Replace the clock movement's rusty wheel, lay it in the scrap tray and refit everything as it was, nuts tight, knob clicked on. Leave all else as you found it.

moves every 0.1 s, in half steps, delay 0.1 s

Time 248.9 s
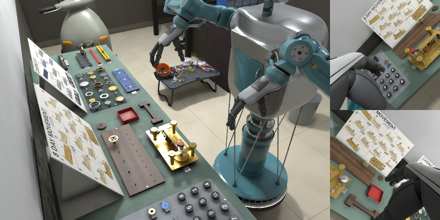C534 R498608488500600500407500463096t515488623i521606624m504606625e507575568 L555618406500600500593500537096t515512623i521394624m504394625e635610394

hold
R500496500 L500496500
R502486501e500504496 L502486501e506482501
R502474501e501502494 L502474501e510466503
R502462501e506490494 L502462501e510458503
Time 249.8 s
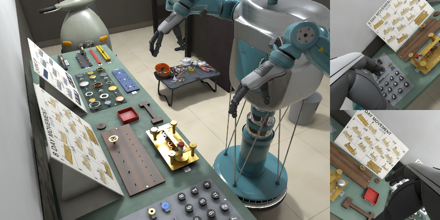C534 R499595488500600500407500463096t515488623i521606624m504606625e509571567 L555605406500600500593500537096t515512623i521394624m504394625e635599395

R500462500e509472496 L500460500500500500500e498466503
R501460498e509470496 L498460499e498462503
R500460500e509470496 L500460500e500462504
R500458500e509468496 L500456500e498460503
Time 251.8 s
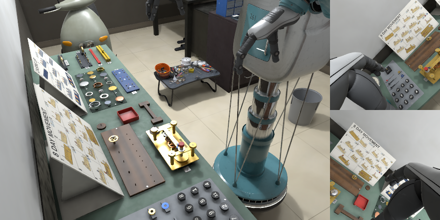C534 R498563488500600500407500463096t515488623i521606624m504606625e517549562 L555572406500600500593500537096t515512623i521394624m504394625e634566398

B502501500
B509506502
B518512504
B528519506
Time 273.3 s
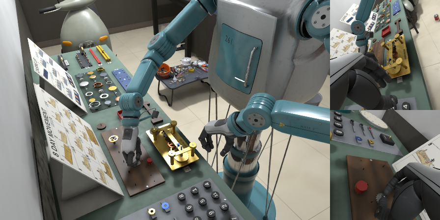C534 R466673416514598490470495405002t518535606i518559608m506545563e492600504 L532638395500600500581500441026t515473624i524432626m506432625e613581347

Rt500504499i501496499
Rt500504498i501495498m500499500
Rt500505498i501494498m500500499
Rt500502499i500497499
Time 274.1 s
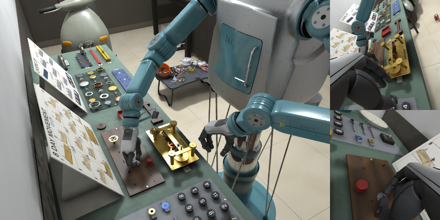C534 R466673416514599490470495405002t518535605i518560608m506545564e492600504 L532638395500600500581500441026t515473624i524432626m506432625e613581347

Rt500497501i500503500
Rt500497500
Rm500499504
R500494500t500499500
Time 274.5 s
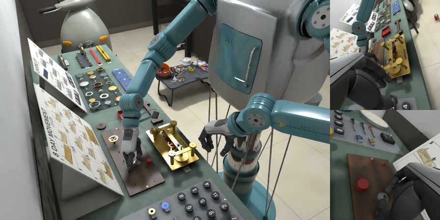C534 R466674416514599490470495405007t518532605i518563608m506545565e492600504 L532638395500600500581500441026t515473624i524432626m506432625e613581347

R500486500m500499505
R500474500t500499501m500500505
R500462500m500500505
R500454500
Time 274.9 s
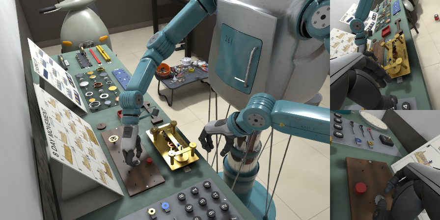C534 R466670416514599490470495405008t518531606i518563608m506543571e491599506 L532638395500600500581500441026t515473624i524432626m506432625e613581347

R500450500e477478518
R500460500m500500501
R499480502
hold
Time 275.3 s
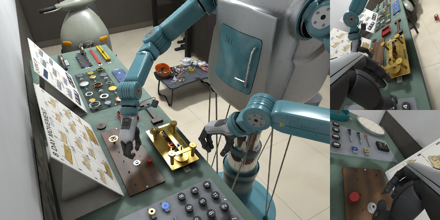C534 R466661416514599490470495405008t518530606i518563608m506543574e487596510 L532638395500600500581500441026t515473624i524432626m506432625e613581347

R500500500
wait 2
Rt500497505i499504506m499500505
Rt500486514i500517515m499504522
Rt501471518i502532517m498525543
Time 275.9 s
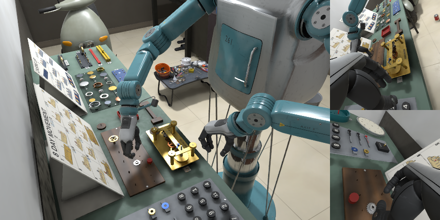C534 R466660416514599490470495405011t518529609i517566612m506543577e487595510 L532638395500600500581500441026t515473624i524432626m506432625e613581347

Rt499466512i505534509m500549545
Rt499472504i506524501m500558528
Rt497485499m502538508
Rt498493499i502504499m501520500
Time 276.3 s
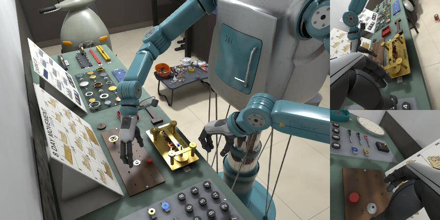C534 R466660416514599490470495405092t517492624i522604625m505594626e487595510 L532638395500600500581500441026t515473624i524432626m506432625e613581347

Rm501507499
hold
R500496500t500504501i501497501m500497500 L499500502500502500500t500502501i500498500m500498501
R500476500t500510501i501492500m500491500 L492504511500516500500
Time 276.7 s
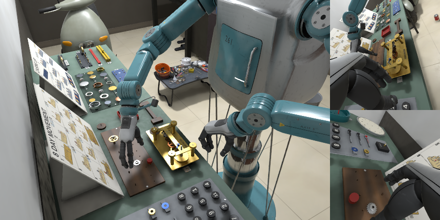C534 R466660416514599490470495405096t515488623i523604625m506606625e487595510 L532638395500600500581500441026t515474624i524432626m506432625e613581347

R502456501500502500500t500514501i500489500m500488500 L487510522500532500500i500499500m500499500
R511442512502510501500i500490500m500488500 L483510527500540500500
R524444524503520502500i500490499m500488500 L483510527500540500500
R535462537503530502500t500503499i500488500m500488500 L482510529500540500500
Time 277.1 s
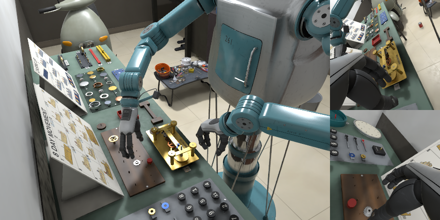C534 R468651418513599491466495406074t515503627i524592626m506592625e484593514 L529640399501600500565500424030t515475625i524431626m506431625e608585347

R540486540503534502500t500502498i500489500m500488500 L482510529500540500500
R540498540505536503500t500507499i500488500m500488500 L483510527500538500500
R540500540505538503500t500510500i500488500m500488500 L483510527500538500500
R542500541505538503500t500511500i500493500m500493500 L483510527500540500500
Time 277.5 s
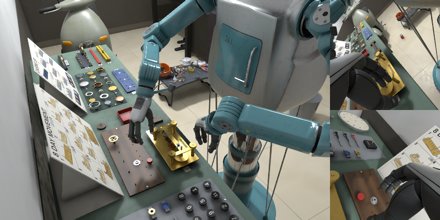C534 R476648426508599491444497417054t516508624i524577625m506577625e486596523 L526642405501600500541500409030t515475625i524431626m506431625e597590350

R542500541505536503500t500511500i500495500m500495500e520524516 L483510527500540500500
R540500540505536503500t500511500i500497500m500497500 L483510527500538500500
R540500540506536502500t499500500 L483512527500538500500
R540500540506536502500t500504499i500496499m500495499 L483512527500540500500
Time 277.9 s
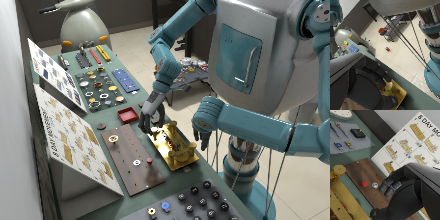C534 R484648435503600492423497436034t516521625i524570625m506570625e491602528 L522644411500600500513500401030t515475625i524431626m506431625e586594354

R540500540506536502500t500503500i500499500m500499500 L482510529500540500500
R542502541506536502500i500499500m500499500 L482512529500540500500
R542502541507534500500t500507499i500498500m500498500 L483516527500538500500
R540502540507534500500t500501500i500501500m500501500e525522488 L487526522500530500500
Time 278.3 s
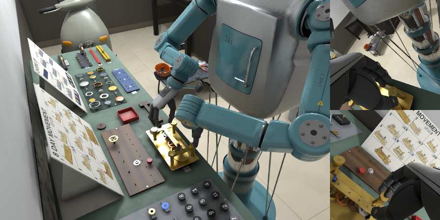C534 R493648444501600495409499458030t516523624i524568625m506568625e497608528 L519647417501600500483500401030t515475625i524431626m506431625e574596360

R539504539507534500500e525520488 L490534515500522500500
R530518531506528502500e525520493 L494534508500514500500
R521530519504518501500 L498530503499512502500
R510534510503508499500 L500518500499540502500
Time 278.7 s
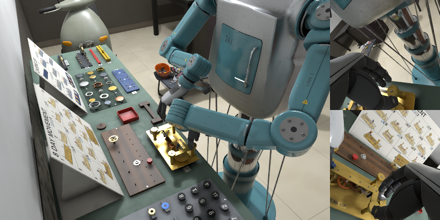C534 R500650451500600499402499479030t515524624i524569625m506569625e502613526 L517653420501600500468501405030t515475625i524431626m506431625e567598365

R502528504 L501506498500574500500
R499518502 L499500502500592500500
L499500502500596500500
L500500500500596500500e436474546
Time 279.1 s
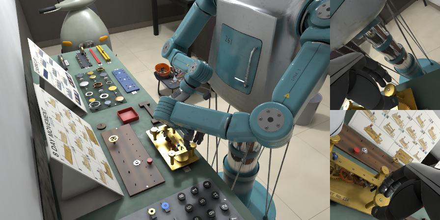C534 R501655452500600500402500481030t515524624i524569625m506569625e505615527 L517655420500600500425500434030t515475625i524431626m506431625e558597372

L500498500500596500500e435456538
L500498500499596502500e438446533
L500500500500596500500e446448533
L500500500500596500500e456456532
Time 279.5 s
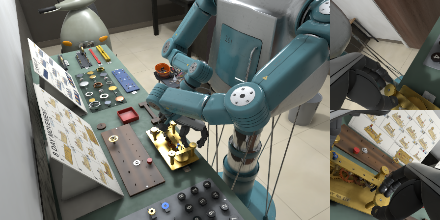C534 R501655452500600500402500481030t515524624i524569625m506569625e505615527 L517655420500600500400500499030t515475625i524431626m506431625e544588380

L500500500500588500500
L500500500500556500500
hold
L500500500500502500500
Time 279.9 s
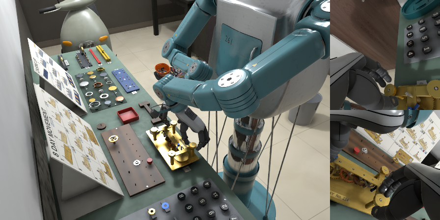C534 R501655452500600500402500481030t515524624i524569625m506569625e505615527 L517655420500600500413500549030t515475625i524431626m506431625e538582386

L500500500500500500500
hold
Rt500505500i500496500m500496500 L502500501500498500500t501493499i500506500m500504500
R500500500500498500500
R500500500500496500500i500495500m500496500 L500500500500496500500t500493500i500506500m500505501
R500500500500496500500t500504500i500495500m500495500 L499500502500496500500t500501500i500504500m500505500
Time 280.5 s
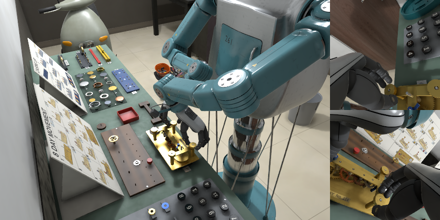C534 R501655452500600500402500480024t516527624i524567625m506566625e505615527 L517655420500600500413500548022t515472624i524435626m506434625e538582386

R500500500500496500500t500499500i500495500 L500500500500496500500t500499500i500501500m500501500
R500500500500496500500t500502500i499500500m501500500 L500500500500496500500t501492497i499505498m500502498
R500500500500474500500t500509498i499498499m500499499 L500500500500472500500t502483495i499508497m500505497
R500500500500432500500t501516495i499495498m500496497 L500500500500432500500t502479492i498510496m499508496
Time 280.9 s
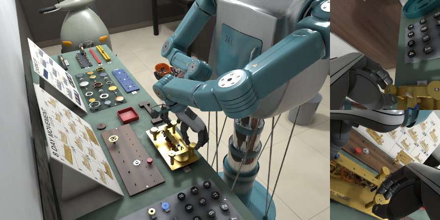C534 R501655452500600500403500477020t516528625i524563626m506563625e504614528 L517655420500600500411500546019t515471625i524437626m506436625e538582386

R498500499500402500500t501519493i499492497m499493496e440436573 L500500500500404500500t503480494e526514467
R497500501500394500500t500519493i499492497m500492497 L502500501500394500500t504480494i498510497
R497498501499392497500t500518494 L502500501500390500500i499511497
R498498499499390497500m500493498e442414538 L502500501500390500500t503483494i499510497m500506498
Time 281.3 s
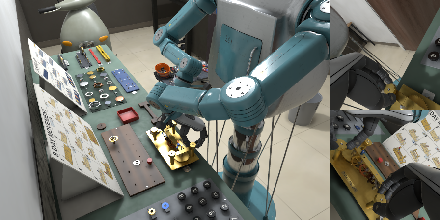C534 R501655452499600501433500426016t517531624i523562625m506562624e494603540 L517655420500600500401500487016t514469624i523438625m506438624e543585380

R500498500498394499500 L502500501501396498500t503480493i498511496
R500498500498402499500 L502500501503404499500e563510441
R500498500499410497500 L502500501502410501500i498511497
R498498499499418497500 L502500501500418500500
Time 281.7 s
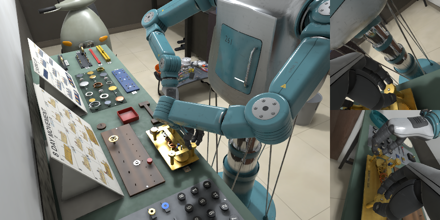C534 R501655452499600501503501400016t516531624i523562624m506563624e483586544 L517655420501600500437500422016t514469624i524438625m506438624e555589367

R498498499500426500500 L502500501500426500500t503482494i498510497m500505498
R498498499500430500500 L502500501502430501500t504480493i498511496m500506498
R498500499500424500500e497506459 L502500501502424501500
R498498499501416498500 L499500502500418500500
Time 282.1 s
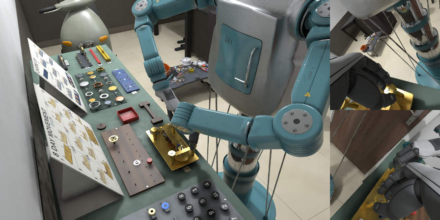C534 R501655452499600500555501417016t517531624i523562625m506563625e475574533 L517655420500600500489500401016t514469624i524438625m506438624e568590359

R501498498499408497500 L501500503500412500500
R501498498499402497500t498516495m500492497 L501500503500406500500e576538499
R501498498500396500500 L501500503500398500500e581562520
R503498499500392500500 L501500503499394502500
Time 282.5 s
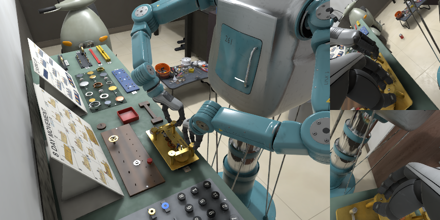C534 R501655452500600500594500467016t517532624i524563625m506563625e476578521 L517655420501600500551499414016t514469624i524438625m506439624e582593355

R503498499502392501500 L501500503499392502500
R503498499502390501500 L499500502499390502500
R502498501502390501500e526488411 L499500502499390502500
R502498501502390501500 L499500502499390502500
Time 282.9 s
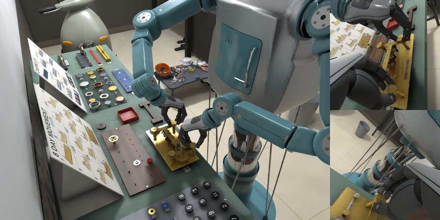C534 R501655452500600499590500543016t516531624i523562625m507563625e479578502 L517655420501600500597499474016t514469624i524438625m506438624e594608365

R502498501502390501500 L499500502497390501500
R502498501502390501500e522482444 L497500501498390499500
R502498501502410501500 L499500502498410499500
R500498500502452501500 L499500502497452501500
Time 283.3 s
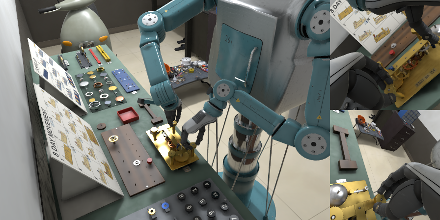C534 R501655452500600499533501594016t516531624i523562624m507563625e484575488 L517655420500600501586499551016t514469624i524438625m506439624e594622387

L499500502497484501500
R502498501502498501500 Lt506480493
hold
Rt500514495i499495498m499494497 Lt505484495i498509497m500504498
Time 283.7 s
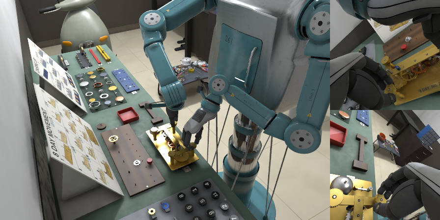C534 R501655452500600500513500599016t515531624i523562624m507563625e485574486 L517655420500600500573500568016t514469624i524438625m506438624e593624395

Rt500505499i500498500m500497499 L499498502498502499500t501494498i499503499m500502499
R502498501500502500500t500499500i500501500m500501500 L497498501498504499500t499500500i500499500m500499500
R502496501500504500500t500499500i500501500 L497498501501504498500t499501500m500499500
R500498500500510500500t500499500i500502500m500502500 L500498500500510500500t500501500i500498500m500498500
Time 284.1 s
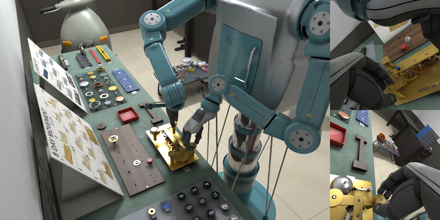C534 R501655452500600500513500599018t516530624i524563625m506563625e485574486 L517655420500600500574500567018t514471624i524437625m506438624e593624394

R500500500500542500500t500499500i500503500m500503500 L500500500500542500500t500502500i500498500m500498500e509484448
R500500500500582500500t500497500i500503500m500503500 L500500500500582500500t500503500i500496500m500496500
R499500502500604500500e478514553 L500502500500604500500m500496500
R497500501500608500500 L500500500500610500500i500497500
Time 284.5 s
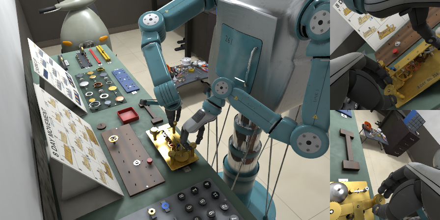C534 R501654452500600500543500590023t516528624i524566625m507566625e484576489 L517655420500600500591500542023t514473624i524435625m506435624e594621384

R500502500500608500500i500501500m500501500 L502500501501610498500t501501500
R500502500500608500500t500499500i500502500m500501500e475508582 L500500500501610498500m501496502
R499500502498606499500m500501500 L499500497501606498500
R499498502500604500500i500501501 L499500497503604499500
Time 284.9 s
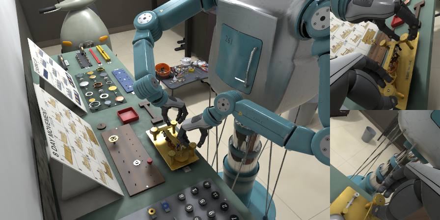C534 R501655452500600501595500532027t516526624i524567625m507568625e479578504 L517655421500600499593499464028t514475624i524432625m506432625e593607363

R500500500500602500500i500501501e488498594 L498500499503604499500
R500500500499602502500 L498500499503604499500t501501500
R499500502499598502500 L498498499501600498500
R501502503500592500500e499484568 L500498500500592500500
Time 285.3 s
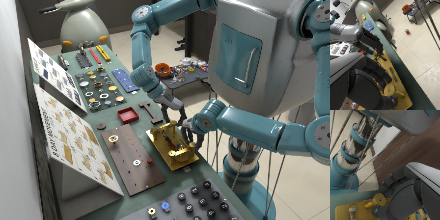C534 R501654452499600501591501458028t515525624i524569626m507568625e476578523 L517655420500600500543499410028t514475624i524432625m506431626e581594355

R502502501498586499500 L500498500500586500500
R503500499498580499500e509504550 L500500500501582498500
R504498498498576499500e528546558 L499500502501578498500
R503500499500578500500e548580560 L499500502500580500500
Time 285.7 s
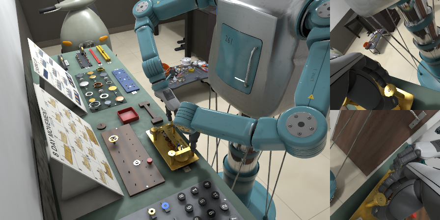C534 R501655452500600501548501413028t515525624i524569626m507568625e477576536 L517655420500600500481500402029t515475624i524432625m507431626e567592361

R499502502500588500500 L500500500499588502500
R497500501499598502500 L500500500500596500500
R496500499499604502500 L498500499500602500500
R497500498501608503500 L498500499500606500500
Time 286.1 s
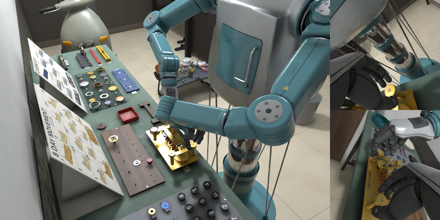C534 R501655452501600501488501401028t515525624i524569626m507568625e488593546 L517655420500600500426501433029t515475624i524432625m507431626e553590370

R498500499501610503500 L500500500499608502500
R498500499501612503500 L500500500499608502500e454476548
R500500500502610501500 L500500500500608500500e454460541
R503500499502600501500 L500500500500598500500
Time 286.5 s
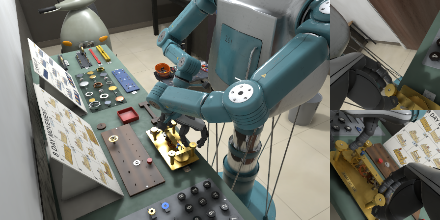C534 R501655452501600500421500439028t515525624i524569626m507568625e501610539 L517654420500600500400500505029t515475624i524432625m507431626e542586382

R503500499502562501500 L500500500500558500500
L502502501500520500500
hold
hold
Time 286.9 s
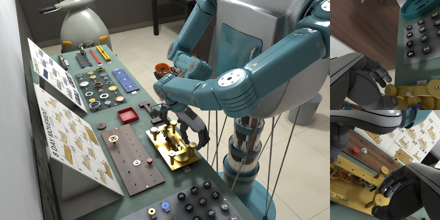C534 R501654452500600499402500482028t515525624i524569626m507568625e510618528 L517655420500600500413500549029t515475624i524432625m507431626e538582386

Rt500501500i500498500 L500500500m500501500
Rt500505500i500494500m500496500 L500500500500498500500t500495500i500505500m500506500
R501502498500496500500 L500500500500496500500
Rt500505500i500494500m500496500 L500500500500496500500i500505500m500506500
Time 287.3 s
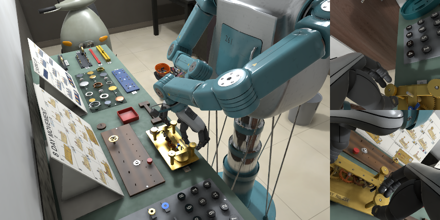C534 R501654452500600500402500481026t516526624i524567626m507568625e510618528 L517655420500600500413500549027t515475624i524433625m506433626e538582386

R500500500500496500500t500499500m500496500 L500500500500496500500t500496500i500504500
R500500500500496500500t500502499i500498499m499500500 L500500500500496500500t500498500i500501500m500502499
R500500500500488500500t500506498i499496498m500499499 L500500500500488500500t500494498i499502499m500504498
R500500500500452500500t501512497i499495498m500497498e465474536 L500500500500452500500t501489497i499504498m500506497e506504487
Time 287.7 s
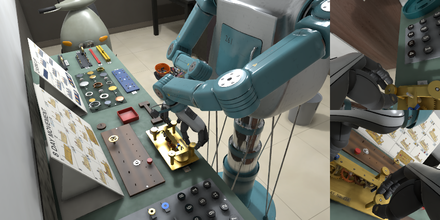C534 R501655452500600500402500478020t515528624i524563626m506563625e510617529 L517655420500600500411500546019t515471625i524437626m507437626e538582386

R500500500500414500500t501512497i499494498 L499500502500416500500
R499500502500396500500 L499500502500396500500t501489497i499505499m499507498
R500500500500392500500m500497499e433422565 L500500500500392500500
R498500499499392497500t499510497 L500500500500392500500
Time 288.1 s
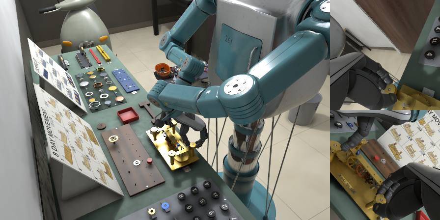C534 R501655452500600500426500433017t516530624i524562625m506563624e500609540 L517655421500600500400500496017t515470624i524438625m507438625e542584381

R500500500499392497500 L500500500500394500500e555512438
R500500500499396497500 L500500500500398500500
R500500500499402497500 L500500500500404500500
R498500499499408497500 L500500500502410501500
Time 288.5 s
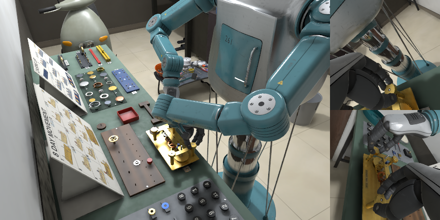C534 R501655452500600501495501400017t516531624i524562625m506563624e487592545 L517655420500600499432500427017t515470624i524438625m506439625e553587368

R498500499498414499500 L500500500502414501500e566504454
R498500499500416500500 L500500500500414500500
R498500499500410500500 L500500500500410500500
R498500499501402498500 L500500500500406500500
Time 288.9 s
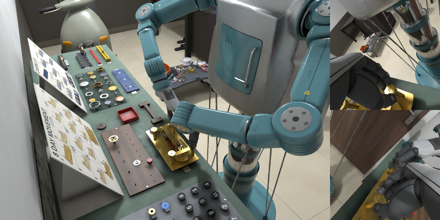C534 R501655452499600500555501417017t516531624i524562625m506563624e478580536 L517655420500600499490499401017t515470624i524438625m506439625e567589358

R499500497499396497500 L502500501503400499500e581532488
R501498498498394499500 L501500503503394499500e595568515
R501498498500392500500 L502500501500392500500e588578534
R501500498502390501500 L500500500500390500500t503488497m500504498
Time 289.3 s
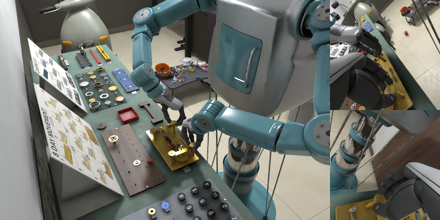C534 R501655452500600499597500475017t516531624i524562625m506563624e477581521 L517655420501600500558500418017t514470624i524439625m506439625e584596356

R501500498502390501500 L500500500500390500500
R501498498502390501500e522490406 L500500500500390500500
R503498499502390501500 L499500502499390502500
R503500499502390501500 L499500502497390501500
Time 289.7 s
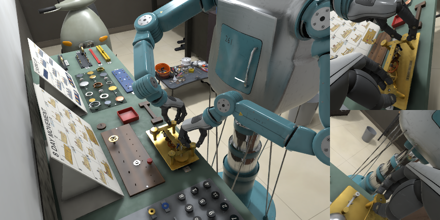C534 R501655452500600499586500551017t516531624i524563625m506563624e481580501 L517655420501600501599500484017t514470624i524438625m506438625e596611368

R500500500502390501500e523482438 L499500502498390499500
R500498500502394501500 L499500502498394499500
R502498501502430501500 L499500502498430499500
R502500501500472500500 L499500502498472499500
